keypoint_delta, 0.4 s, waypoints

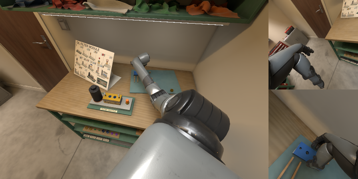R 54 581 749, -1 100 0, 2 0 100, 52, tips 17 13 124, 27 81 125, 6 82 124, -13 41 63. L -548 369 47, 0 100 0, 74 0 -67, 96, tips 17 13 122, 29 -106 123, 6 -107 125, -18 -107 121. Base. Head -48 48. Camera 624, 0 74 67, 100 0 0

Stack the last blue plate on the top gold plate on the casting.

R500511496499500489500500511t500494500i500505500m500504500r500499503 B500500500
